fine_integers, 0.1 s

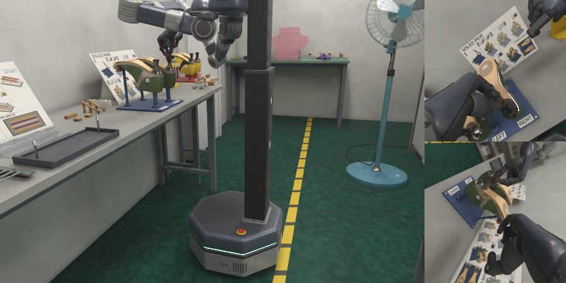R 435 -213 1124, 50 0 -87, 0 100 0, 27, tips 16 17 107, 16 76 107, 6 44 74, -10 40 66, -21 39 60. L 351 -1 1105, 1 -10 -99, -100 9 -1, 0, tips 15 -43 123, 23 -49 125, 5 -48 123, -10 -43 56, -22 -42 51. Base. Camera -396 1522 1203, 31 -89 -32, -95 -32 -3
43539,-21340,112384,-29,26180,17,2735,1643,1734,10684,1620,7555,10746,640,4384,7381,-970,4038,6568,-2095,3879,5991,35099,-108,110494,20743,-22663,1245,0,1515,-4315,12334,2327,-4926,12509,545,-4836,12341,-994,-4295,5562,-2225,-4179,5071,0,0,0

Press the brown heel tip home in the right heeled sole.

43613,-21402,112354,-26,26187,14,2760,1638,1729,10689,1616,7558,10781,641,4385,7392,-978,4031,6530,-2068,3869,5986,35080,45,109363,20736,-22686,1005,0,1701,-5827,11723,2111,-4170,12194,523,-4304,12065,-1003,-4313,5543,-2201,-4175,5042,-9,0,-1
